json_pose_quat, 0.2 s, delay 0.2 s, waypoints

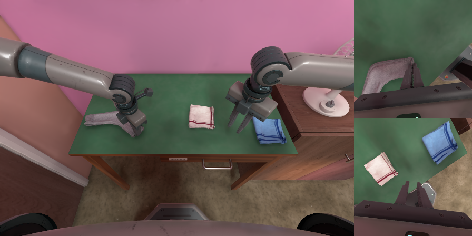R 440 -214 220, 0 1 -100, -71 -70 0, 27. L 477 170 120, 3 3 -100, -70 -71 -4, 4. Base. Head 0 54. Camera 126 -1 713, 58 0 -81, 0 -100 0
{"right": {"position": [0.440, -0.214, 0.220], "rotation": [0.003, -0.923, 0.385, 0.001], "gripper": 0.027}, "left": {"position": [0.477, 0.170, 0.120], "rotation": [0.020, -0.924, 0.381, -0.009], "gripper": 0.004}, "base": [0.000, 0.000, 0.000], "head": [0.001, 0.949]}

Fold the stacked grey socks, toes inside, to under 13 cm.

{"right": {"position": [0.441, -0.214, 0.220]}, "left": {"position": [0.479, 0.174, 0.121], "rotation": [0.020, -0.922, 0.386, -0.009], "gripper": 0.000}}
